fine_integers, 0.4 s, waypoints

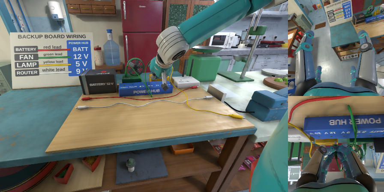R 476 -463 99, 61 -45 -65, 79 28 55, 7, tips 0 -8 123, 7 0 124, 0 13 122, -14 0 122. L 341 368 429, 72 -48 -50, -29 -86 42, 126, tips 0 73 123, 73 0 123, 0 -73 123, -73 0 123. Base. Head -44 28. Camera 142 -63 268, 64 -61 -47, -69 -72 0
47610,-46302,9865,15025,17073,918,697,0,-764,12350,667,0,12366,0,1273,12171,-1350,0,12180,34062,36751,42949,23412,-1000,11529,12610,0,7273,12311,7280,0,12308,0,-7280,12308,-7279,0,12308,0,0,0,-7671,4887

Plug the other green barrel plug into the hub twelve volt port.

47711,-47898,9906,14126,16914,871,0,0,-520,12229,-301,0,11778,0,-2115,9131,2070,0,9154,34095,36770,42927,23415,-998,11529,12610,0,7273,12311,7282,0,12307,0,-7282,12307,-7282,0,12307,-1,0,0,-7645,4881
